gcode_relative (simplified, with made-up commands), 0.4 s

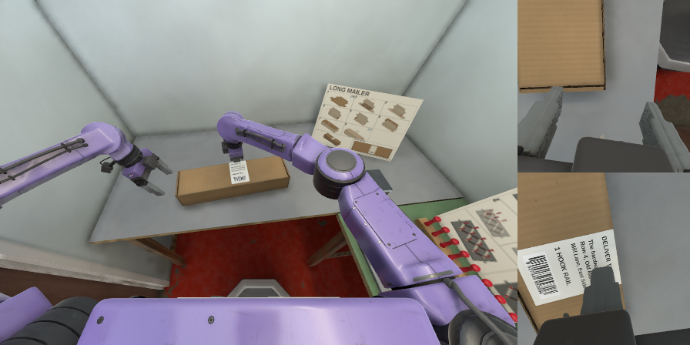R 609 93 139, 21 4 -98, 96 20 21, 0. L 466 335 181, 0 -31 -95, -100 1 -1, 80. Base. Head 0 53. Camera 124 0 684, 61 0 -80, 0 -100 0

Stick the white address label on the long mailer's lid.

T1 G91 G1 X-4.5 Y-1.2 Z9.1 A0.0 B0.0 C0.0 S0.3
